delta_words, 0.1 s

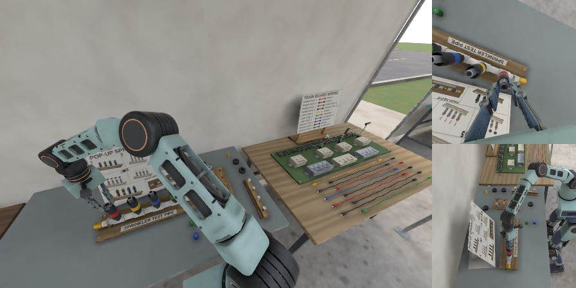R -468 574 320, 0 100 -1, -54 -1 -84, 28. Base. Camera 754, 0 62 78, 100 0 0

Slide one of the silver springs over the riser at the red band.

R down 9 tipaway 0 close 6 B500500500
